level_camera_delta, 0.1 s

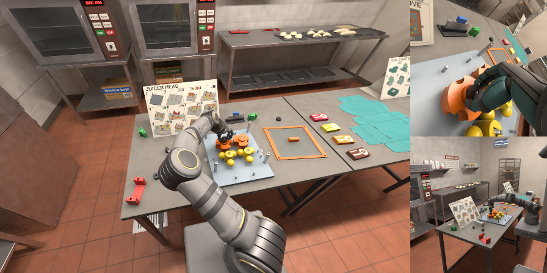R 101 620 563, -2 100 0, 87 2 49, 34, tips 13 16 104, 17 63 105, 3 63 105. Base. Head -12 47. Camera 713, 0 73 68, 100 0 0

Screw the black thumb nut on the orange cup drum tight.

R500502498500430499499t499500500i500500500 B500500500
